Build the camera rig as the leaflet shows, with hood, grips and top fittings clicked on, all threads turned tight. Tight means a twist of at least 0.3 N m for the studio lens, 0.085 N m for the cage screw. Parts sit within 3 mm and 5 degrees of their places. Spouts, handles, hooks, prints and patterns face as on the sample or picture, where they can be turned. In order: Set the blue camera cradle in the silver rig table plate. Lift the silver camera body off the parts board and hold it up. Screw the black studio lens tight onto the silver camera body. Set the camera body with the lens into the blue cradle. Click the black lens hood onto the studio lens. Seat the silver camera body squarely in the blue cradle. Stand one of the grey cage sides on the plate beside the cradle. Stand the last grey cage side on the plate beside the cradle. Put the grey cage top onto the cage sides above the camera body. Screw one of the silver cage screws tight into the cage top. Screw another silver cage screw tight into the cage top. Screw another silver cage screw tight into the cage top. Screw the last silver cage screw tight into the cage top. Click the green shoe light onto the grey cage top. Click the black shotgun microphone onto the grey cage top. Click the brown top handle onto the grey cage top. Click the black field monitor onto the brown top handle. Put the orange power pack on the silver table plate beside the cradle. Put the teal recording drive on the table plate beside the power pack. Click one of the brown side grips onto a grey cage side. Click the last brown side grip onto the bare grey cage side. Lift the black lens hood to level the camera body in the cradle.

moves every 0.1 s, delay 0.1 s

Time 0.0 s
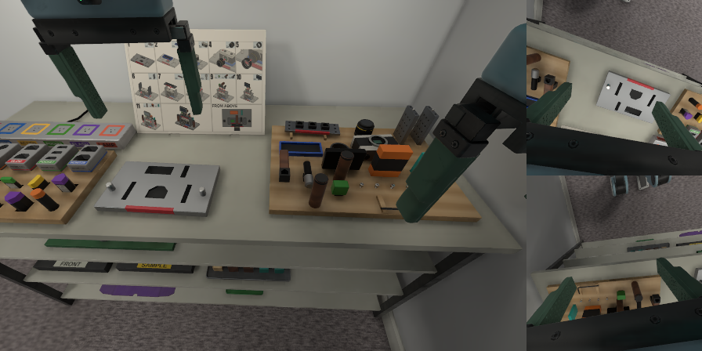C547 R547540281501600500400501492110e621506274 L465538316500600500400500492110e403499273 E496546

hold
B501501501
B502505503
B504510505
B506516507
B508521510
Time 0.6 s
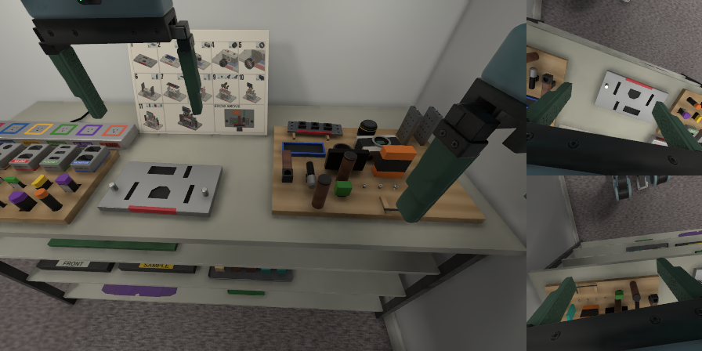C547 R547540281501600500400501492110e620506275 L465538316499600500400499492110e402499273 E496546

B510525512
B511528514
B512531516
B513534517
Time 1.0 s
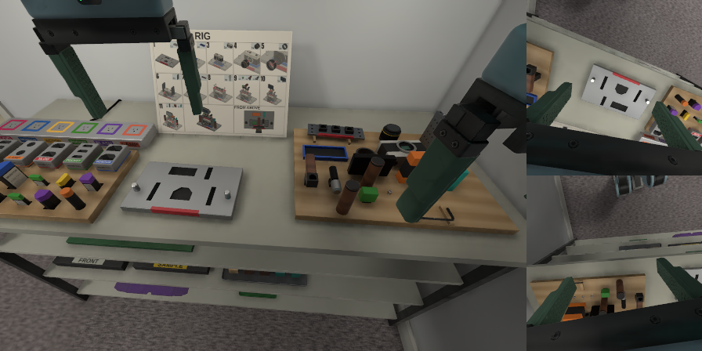C547 R547540281501600500400501492110e621506274 L465538316500600500400500492110e403499273 E496546

B514536518
B514537518
B514537518
B514537518
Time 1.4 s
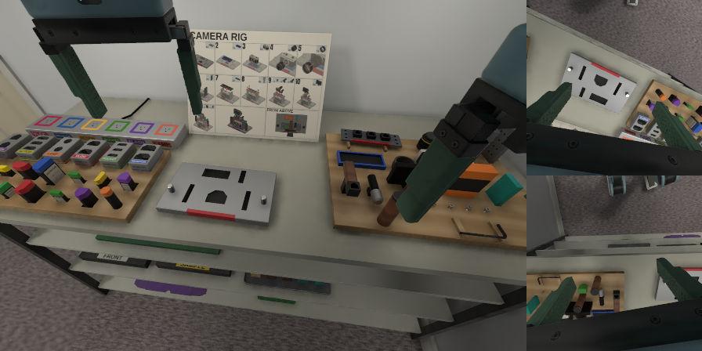C547 R547540281501600500400501492110e621506274 L465538316500600500400500492110e403499273 E496546

B514536518
B513534517
B512531516
B511528514
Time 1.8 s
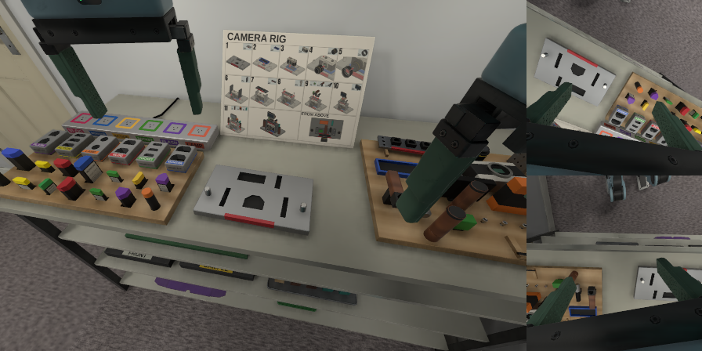C547 R547540281501600500400501492110e621506274 L466538316500600500400500492110e403499273 E496546

B509524512
B507520510
B506515507
B504510505
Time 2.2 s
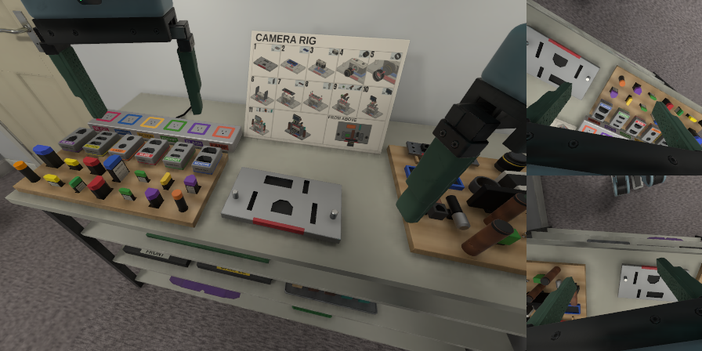C547 R547540281501600500400501492110e621506274 L466538316500600500400500492110e403499273 E496546

hold
hold
hold
hold
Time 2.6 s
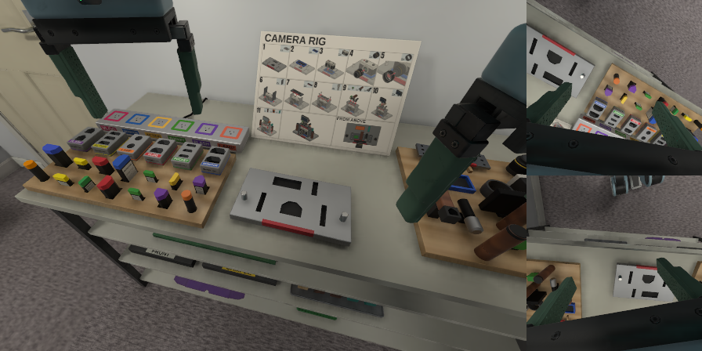C547 R547540281501600500400501492110e621506274 L466538316500600500400500492110e403499273 E496546

hold
hold
E488501
E462502
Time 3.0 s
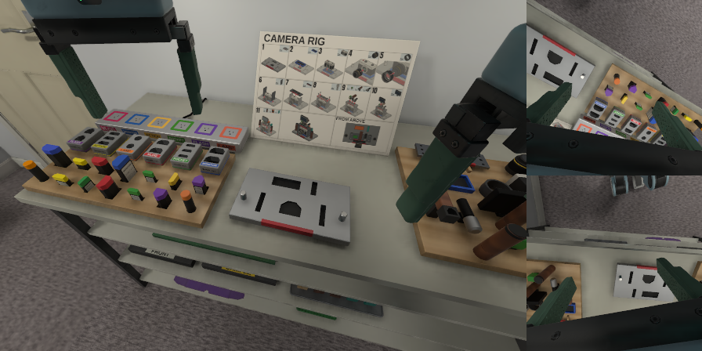C547 R547540281501600500400501492110e621506274 L465538316500600500400500492110e403499273 E496546

E429504
E400505
E387506
E393506
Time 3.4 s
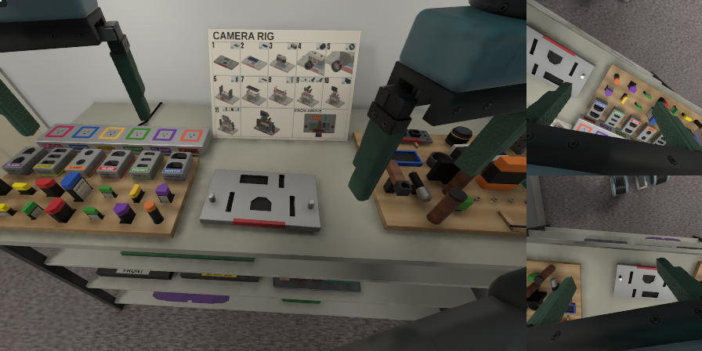C547 R534540290501600500405501469110e608506301 L447537305500600500405500469110e396499249 E482547

E418504
hold
hold
hold
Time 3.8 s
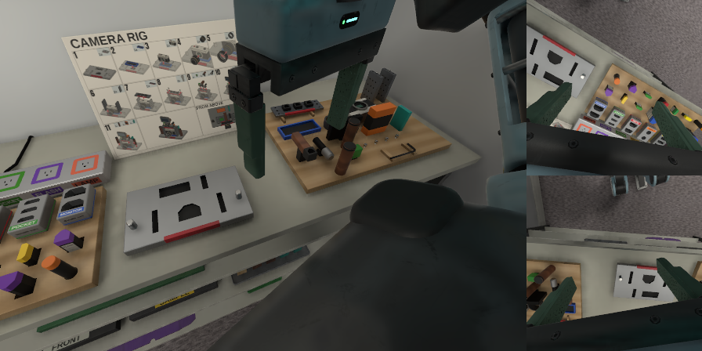C549 R510539298501600500424501435110e573506336 L423537278500600500424500435110e397498207 E460548

hold
hold
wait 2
R495497506500495500500 L498494491500502500460
R488496513500490500468 L496488480500506500500
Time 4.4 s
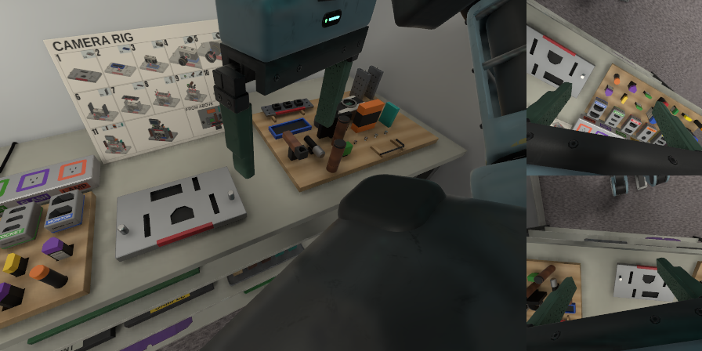C549 R508539298501600500426501433110e571506338 L422537277500600500426500433110e398498205 E458548

R479506523500483500500 L492489464500510500500
R474520534500476500500 L488495451500513500500
R478528545500473500500e495527511 L486504443500515500500e483513448
R486530551500474501500e505527509 L487512442500516500500e485518445
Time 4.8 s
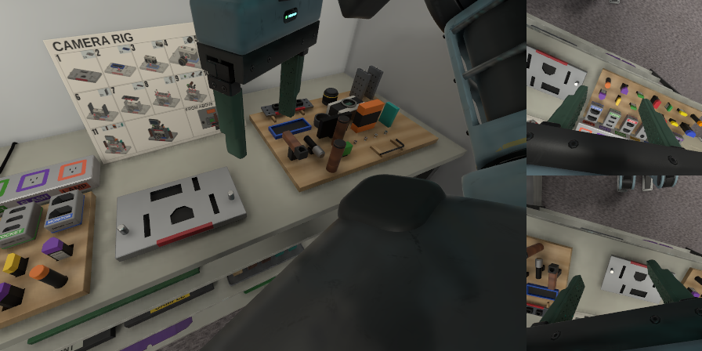C549 R500543308501600500445501417079e566511341 L419533262500600500417500444070e394500192 E458548

R495531555501476501500e513528507 L489518443499516500500e488523446
R502531557501478501500e516526505 L489524449499514500500e491527451
R508529557501480500500e519523502 L491527462499511499500e494525461
R512527557501482500500e519521501 L494528474499508499500
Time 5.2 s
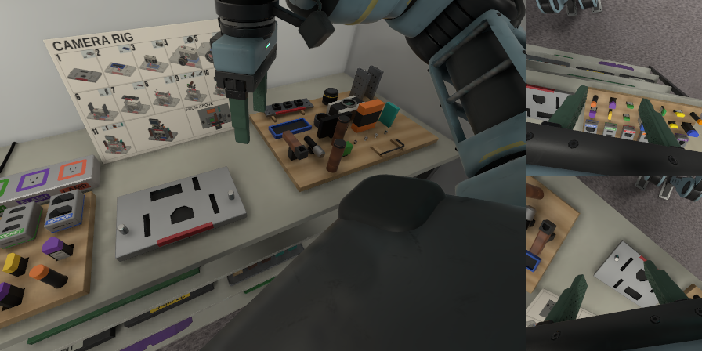C549 R497554327501600500474500403078e570523344 L415539241499600501408500462070e388509170 E458548

R515527557501483501500e520517499 L497525486
R518527558501484501500 L499520494
R520526556501485500500 L500510499
R521526556500486500500 L500503500500500500500
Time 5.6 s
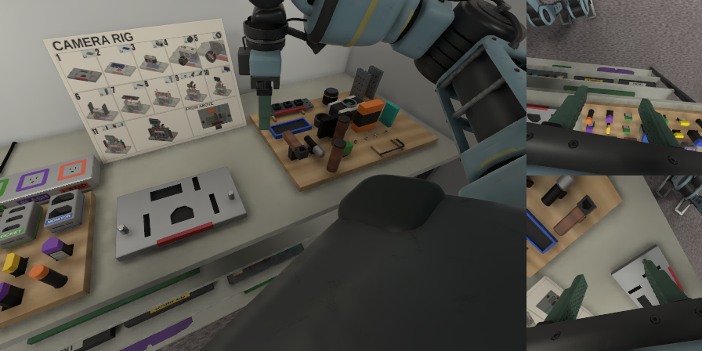C549 R503567355500600500504500400078e577530344 L412550231500600500404500470070e387516161 E458548

R522525555500487501500
R524524554501488501500
R524524553501489501500e500506501
R524525552501489500500e496505501
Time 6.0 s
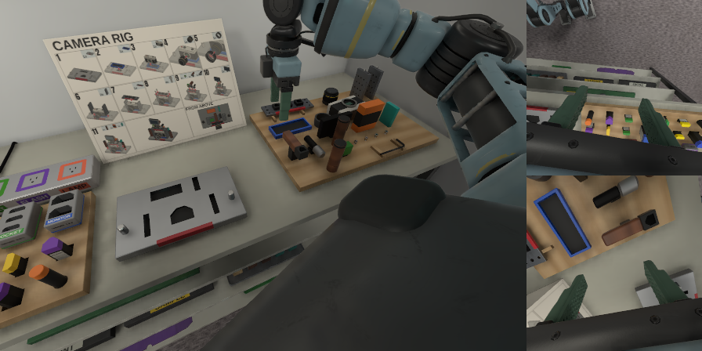C549 R512578378500600499524499403078e580536344 L412551231500600500404500470070e387517161 E458548

R521530546501490500500e493508502
R517536538501492500500e490511503
R511538525501495500500e494513501
R505535514e497511500
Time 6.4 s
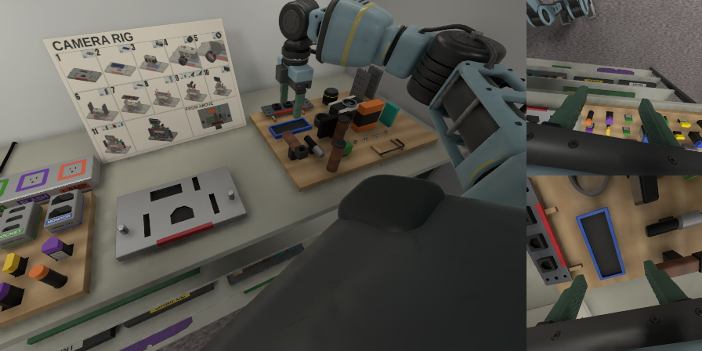C549 R521591397501600499538499408078e577539345 L412551231500600500404500470070e387517161 E458548

R502529505501499501500
R500520502
R500511501
hold
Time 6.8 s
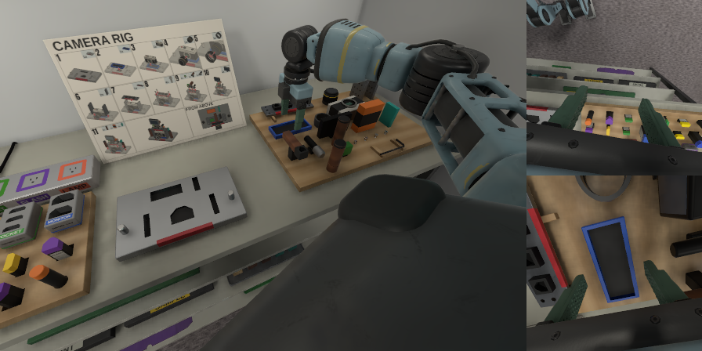C549 R523604401500600500541500409078e576544345 L412551231500600500404500470070e387517161 E458548

hold
hold
R501507499500500499500
R501514499500500498500
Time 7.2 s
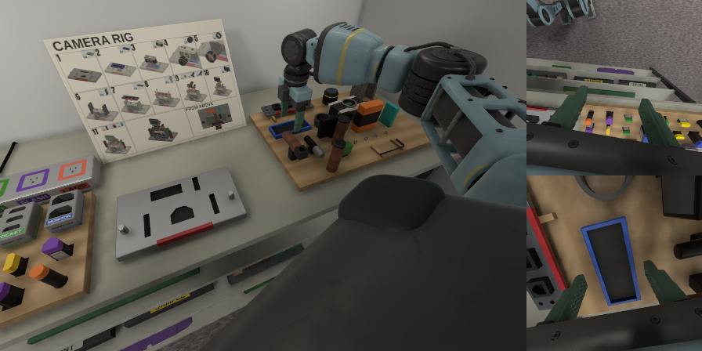C549 R523605401500600500541500409078e576544345 L412551231500600500404500470070e387517161 E458548

R501515499
R500511500501500499500
R500506500
hold
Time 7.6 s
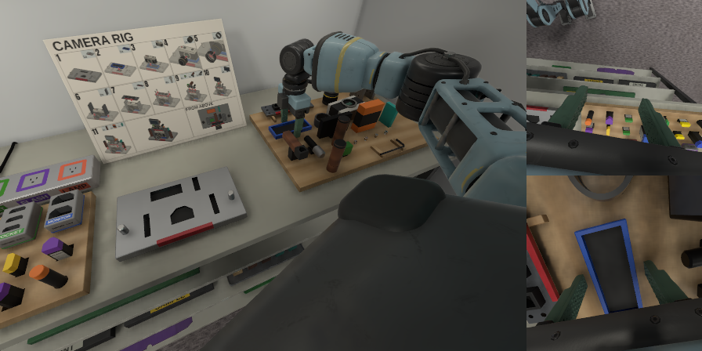C549 R523610401502600501541500409078e575546345 L412551231500600500404500470070e387517161 E458548

hold
R500500500500500500460
R501500500500500500460
R501500500500500500460
R500500500500500500460
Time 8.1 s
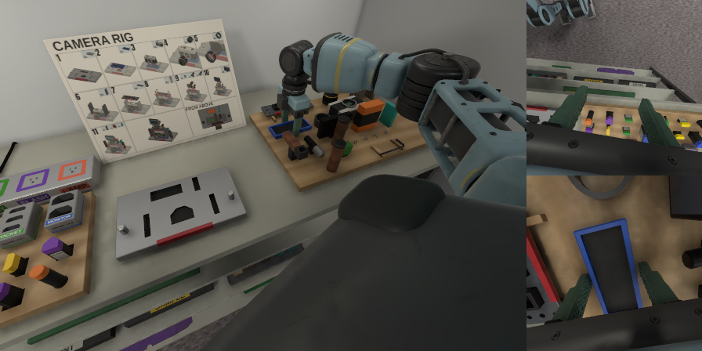C549 R523611401502600501541500409058e575546345 L412551231500600500404500470070e387517161 E458548

R500500500500500500490
R500500500500500500490
R500500500500500500490
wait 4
R500488500
R500474500
R498459496499500500500 L500500500
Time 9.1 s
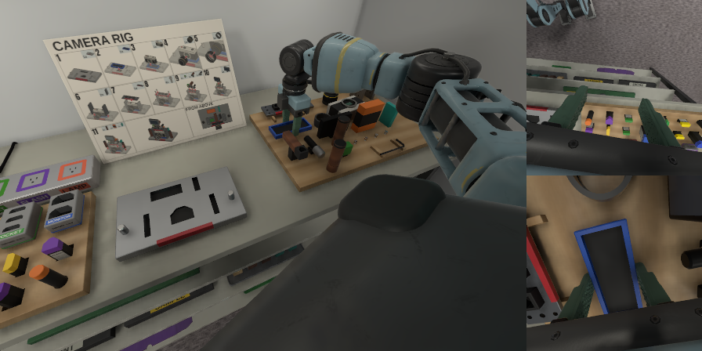C549 R523610401502600501541500409056e576546345 L412551231500600500404500470070e387517161 E458548

R494451488498500499500
R486452474496501499500e500481500
R479460461493503498500e497483500
R473467452491504497500e492488501
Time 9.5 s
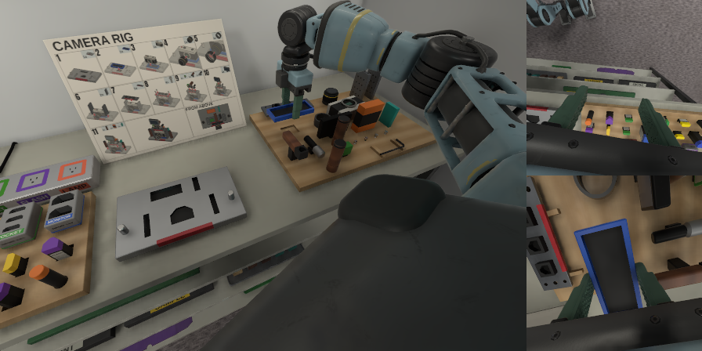C549 R520590395503600498540497408056e576539345 L412551231500600500404500470070e387517161 E458548

R469474449490504497500e487492502
R466477448488505497500e481492503
R463479449487506497500
R460483454487506497500
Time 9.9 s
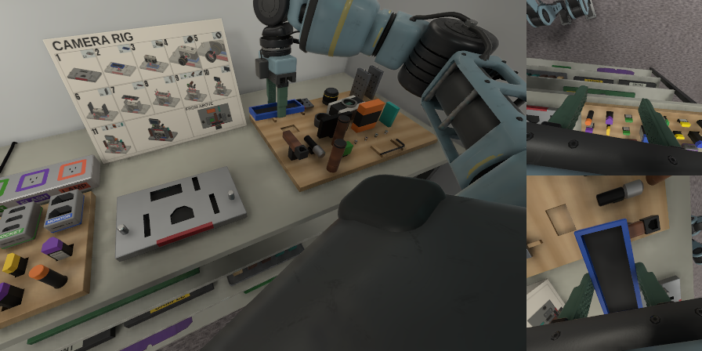C549 R508578374506599484533483407056e571534346 L412551231500600500404500470070e387517161 E458548

R458487461486506497500e464492502
R460493470486506496500e461491500
R465496480488505497500e465495498
R472500487491504498500
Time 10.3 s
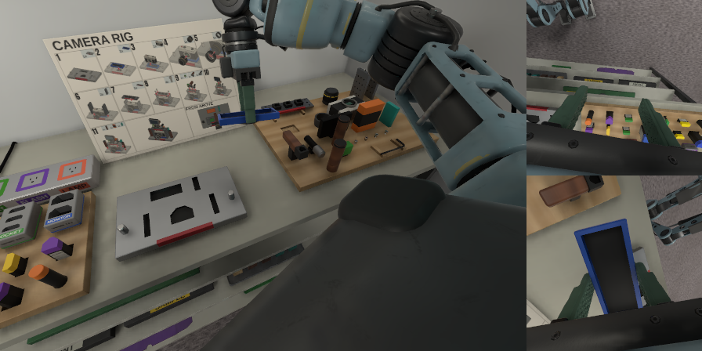C549 R491572358509593465523464410056e557531346 L412551231500600500404500470070e387517161 E458548

R481501492494503499500
R490502496
R497500499499501500500
hold
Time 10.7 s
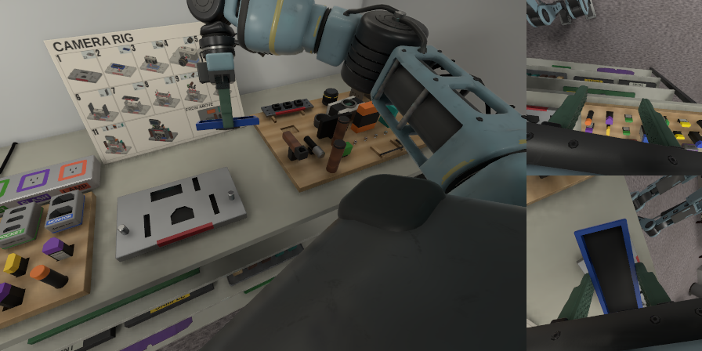C549 R482573354509589456518455413056e547533346 L412552231500600500404500470070e387517161 E458548

hold
hold
hold
R494489498500503499500
R486479496500507498500
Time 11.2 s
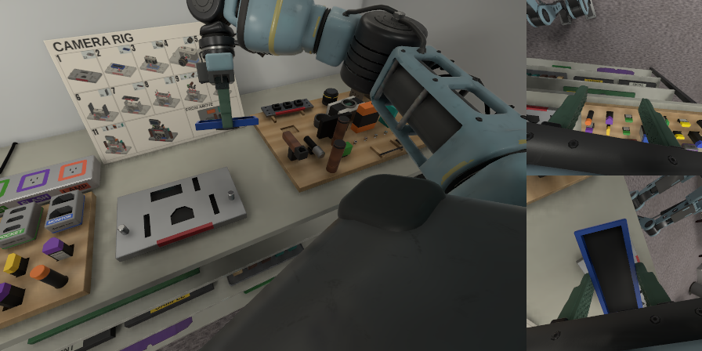C549 R482573354509589455517455413056e547533346 L412552231500600500404500470070e387517161 E458548

R469477490501515496500
R454480485501522494500
R444480482501527493500e458484485
R441480482502530493500
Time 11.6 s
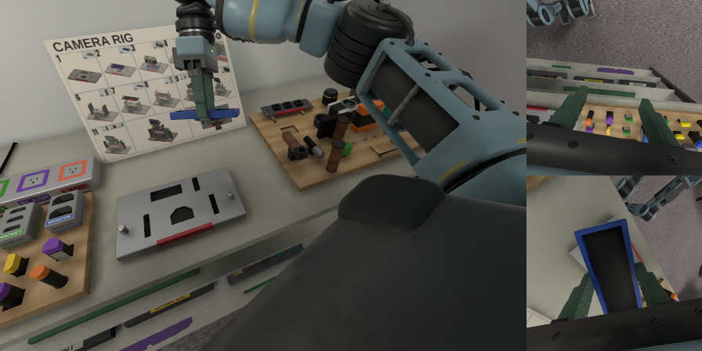C549 R470564350505589455496455411056e537529343 L412552231500600500404500470070e387517161 E458548

R442482482502532493500
R446485482502532492500
R452490483502533492500
R460495483502533492500
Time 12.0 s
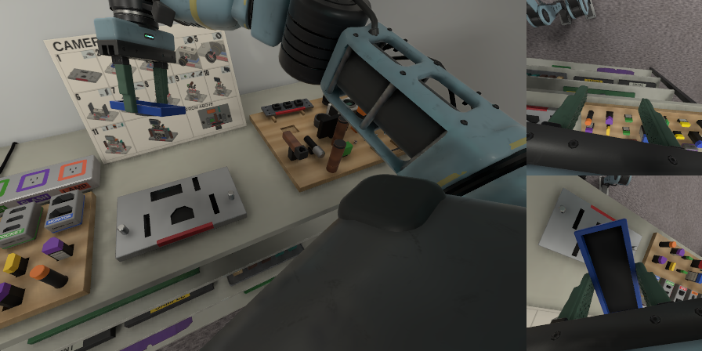C549 R448557343495591458457460419056e518522334 L412552231500600500404500470070e387517161 E458548

R466500485502533492500e482493485
R471503486502532492500e487494487
R476506486502532492500e492495491
R482509487502532492500e498497496
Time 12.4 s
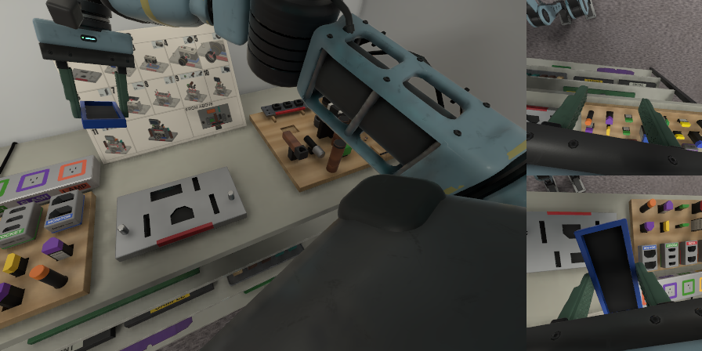C549 R430556335486594468416472453056e509519327 L412552231500600500404500470070e387517161 E458548

R490514488502533492500e505496502
R497519489502533492500e510496506
R503523490501533492500e512495507
R507526490501533492500e511496507
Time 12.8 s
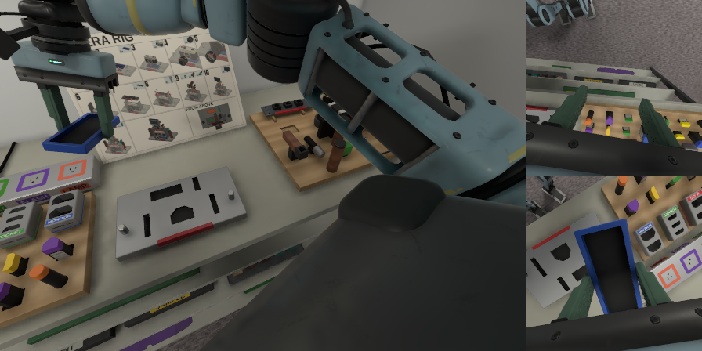C549 R425562330484596479402483497056e509518327 L412552231500600500404500470070e387517161 E458548

R513530490502532492500
R518533490502532492500
R526540492502533492500
R532544493502532492500e517497509
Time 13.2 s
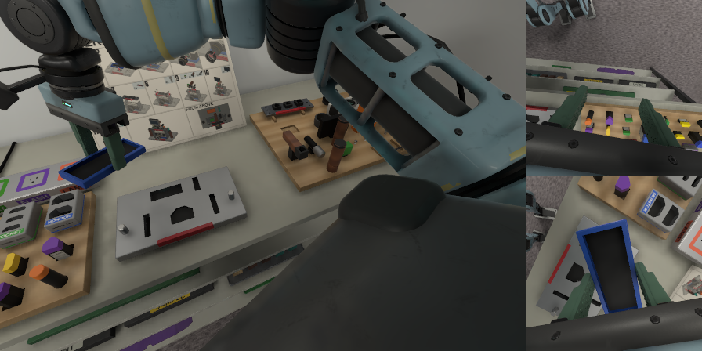C549 R430575326487599489410492544056e515516330 L412551231500600500404500470070e387517161 E458548

R536545493502531492500e516497508
R536543493502529493500e513499507
R532538494501525494500e509501505
R527532495501521495500e505502503
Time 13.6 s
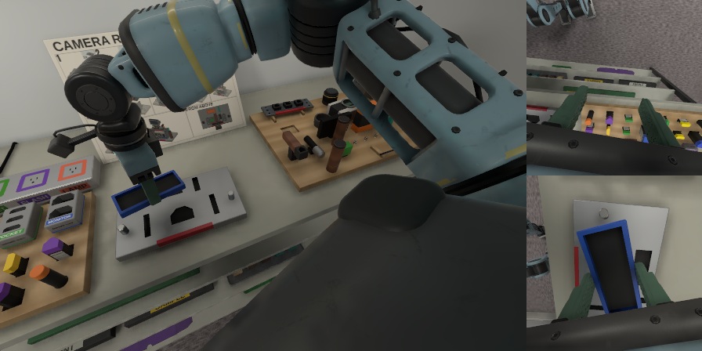C549 R445595323494600498438498579055e522516334 L412552231500600500404500470070e387517161 E458548

R519523497501515496500e501499500
R513516497500511497500e495490494
R507508498e495490494
hold
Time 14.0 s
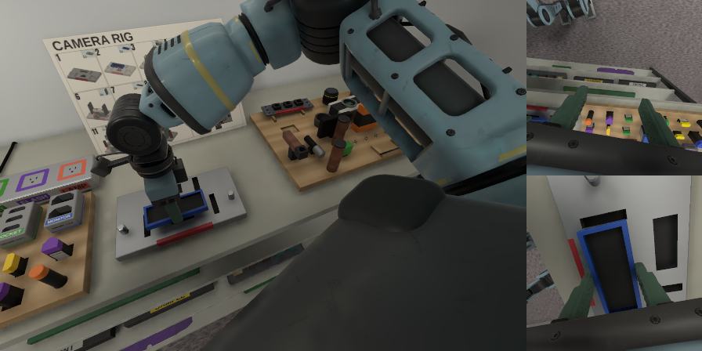C549 R454606321499600499459500591055e522515334 L412551231500600500404500470070e387517161 E458548

hold
R499499500500500500500
hold
R500500501501500499500
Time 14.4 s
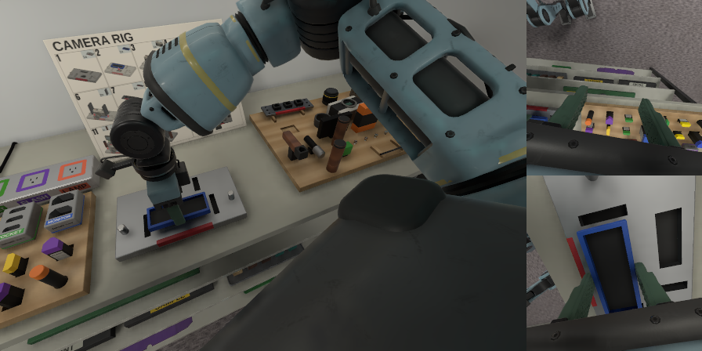C549 R455606321499600499461500592055e522514333 L412552231500600500404500470070e387517161 E458548

R500500502502501499500e495494495
R500500502
R500500501501500500500
R501503500
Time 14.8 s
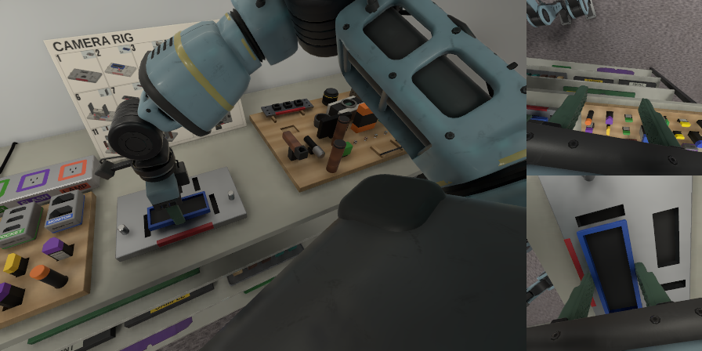C549 R455607322500600501461499592055e520512332 L412552231500600500404500470070e387517161 E458548

R500504500
R500505500
R500504500
R500504500e497499498
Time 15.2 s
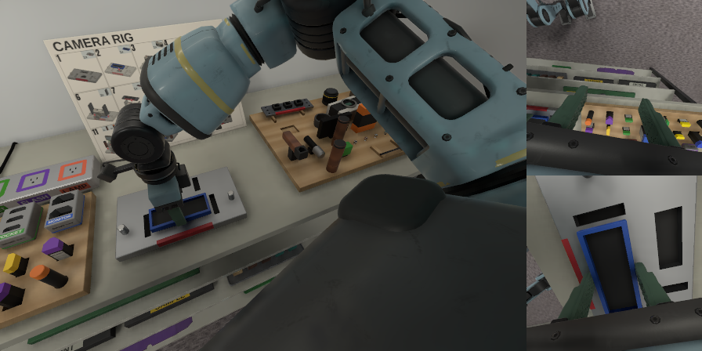C549 R455608322500600502461499592055e520513332 L412552231500600500404500470070e387517161 E458548

R500504500e497499498
R500505500e498501499
R500507500e498503500
R500500500
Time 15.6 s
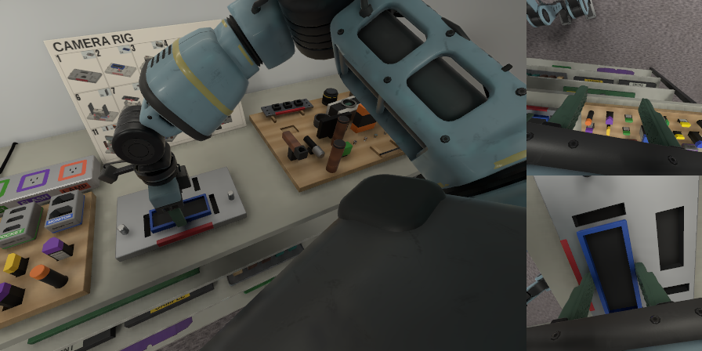C549 R455609322500600502461499592055e519513331 L412552231500600500404500470070e387517161 E458548

hold
hold
hold
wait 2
R500500500500500500525
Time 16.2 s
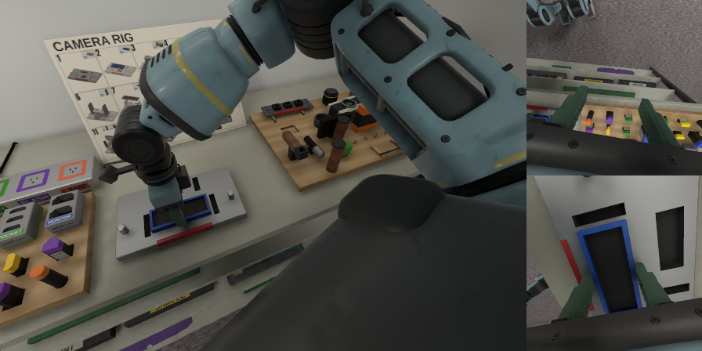C549 R455609322500600502461499592055e519513331 L412552231500600500404500470070e387517161 E458548

hold
hold
hold
R500495500
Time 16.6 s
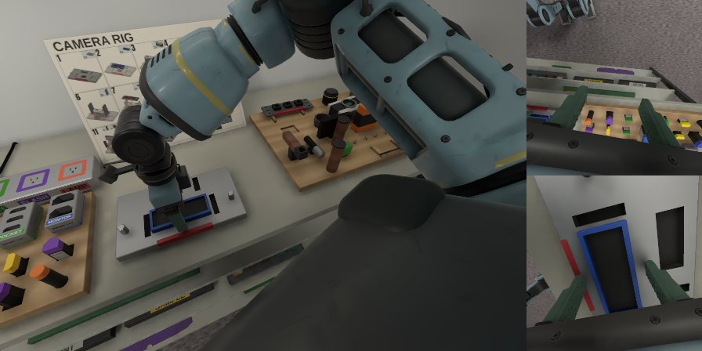C549 R455609322500600502461499592080e519513331 L412552231500600500404500470070e387517161 E458548

R501484500
R503472505
R510465519501499498500
R517463532502498496500
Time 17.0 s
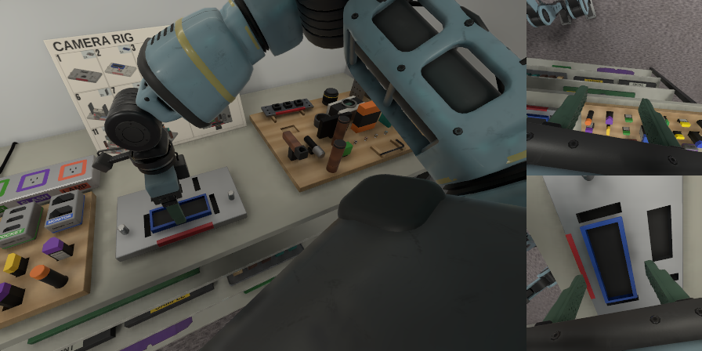C549 R456601324501600502461499592080e522510332 L412552231500600500404500470070e387517161 E458548

R523464543502498496500e529494510
R526466549502498495507e532502513
R530469550502498494500e529507513
R534472549502498494500e530508512
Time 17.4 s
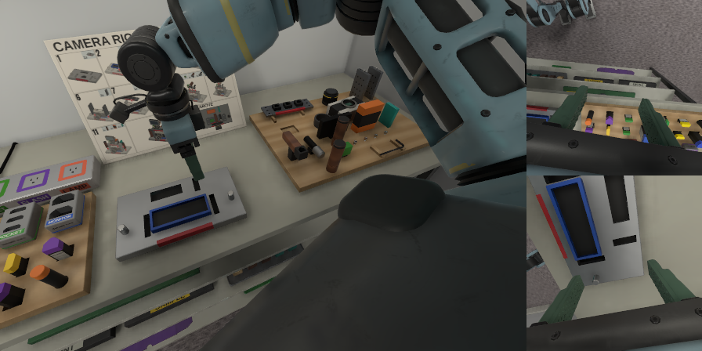C549 R466585342507600505458499591087e534507335 L412552231500600500404500470070e387517161 E458548

R537475549503499495500e530505509
R541478548503499495500e530508509
R543480547503498495500e529507507
R545484546503498495500e527503504
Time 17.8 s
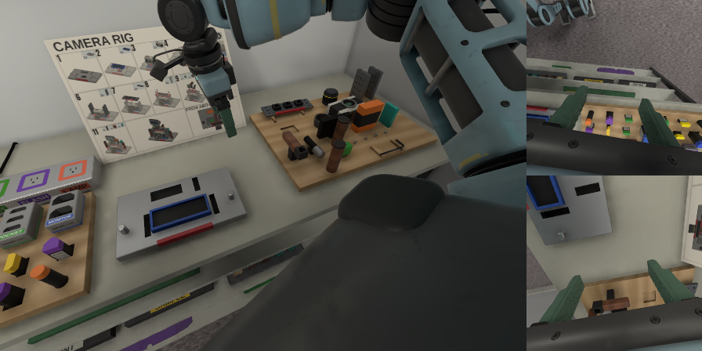C549 R482575363515599508456499590087e547511340 L412552231500600500404500470070e387517161 E458548

R547487543503498495500e526501502
R549489542503498495500e527504502
R552492541503499495500e529510503
R553494540502499495500
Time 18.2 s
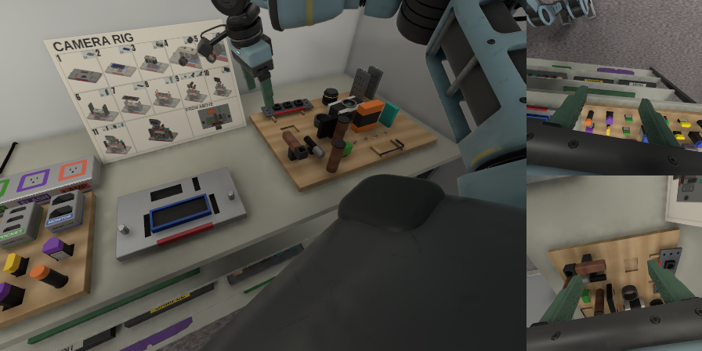C549 R503569382522597513453499588087e559512342 L412552231500600500404500470070e387517161 E458548

R555497539502499495500
R555499537503499495500
R555501535503498496500
R556503533502498496500
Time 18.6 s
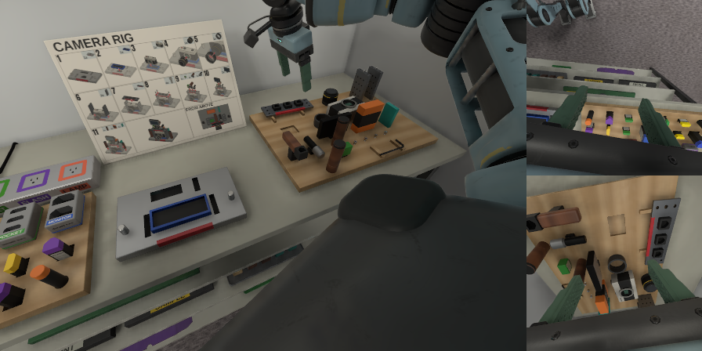C549 R524568396527595515452500588087e571517342 L412552231500600500404500470070e387517161 E458548

R558505532502499496500
R557508531502499496500
R557511531503499496500
R552518528502499496500
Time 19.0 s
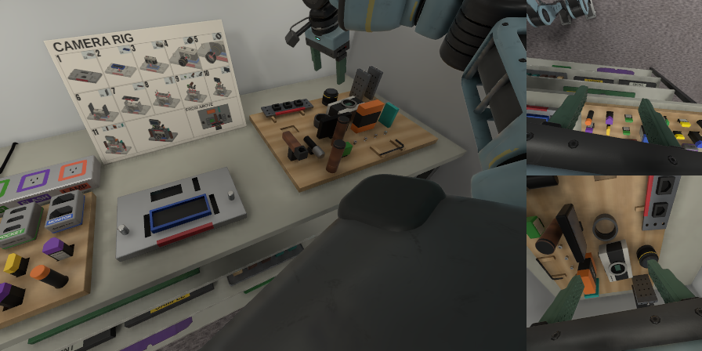C549 R548570411532593518450500587087e581522342 L412552231500600500404500470070e387517161 E458548

R543530523502499497500
R531539517
R517540510501500499500
R507535504501500499500
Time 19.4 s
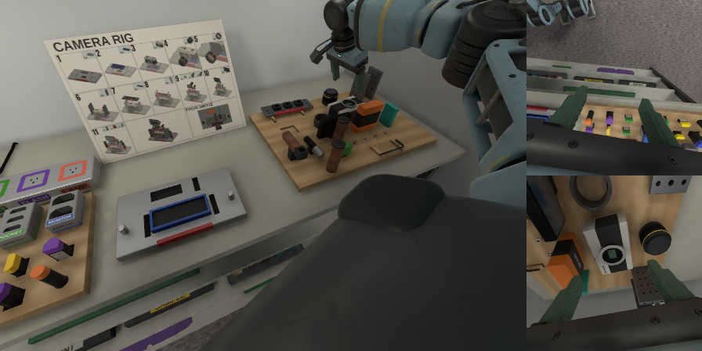C549 R568584421536591521449501586087e585528342 L412552231500600500404500470070e387517161 E458548

R502528501
R500518500
R499509500
hold
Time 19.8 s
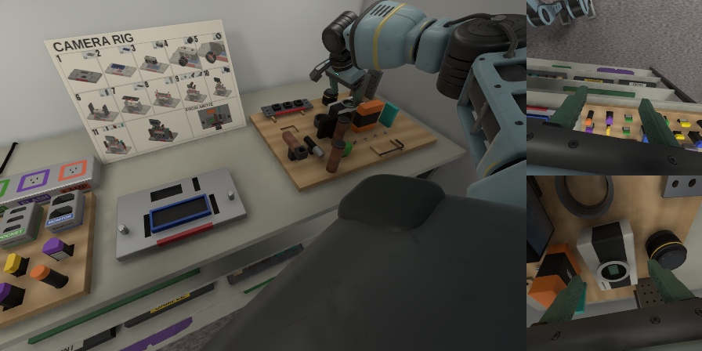C549 R569594422536591521449501586087e585533342 L412552231500600500404500470070e387517161 E458548

hold
hold
hold
R502509499500501499500
R504519498
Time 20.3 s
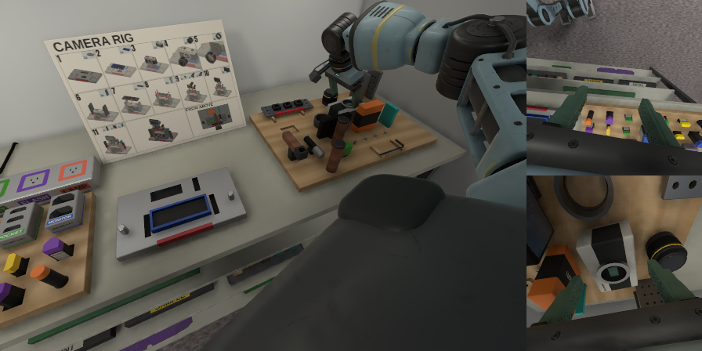C549 R569595422536591521449500586087e585533342 L412552231500600500404500470070e387517161 E458548

R503525498500501500500
R501524499
R500520500
R500514500
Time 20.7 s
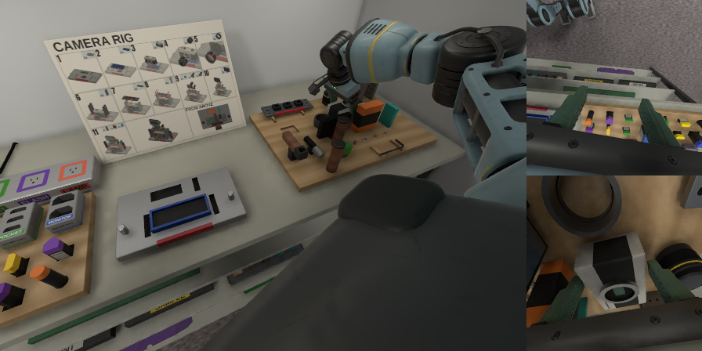C549 R570604421537591521450501586087e585537343 L412552231500600500404500470070e387517161 E458548

R500508500
hold
hold
R500499500499500500460
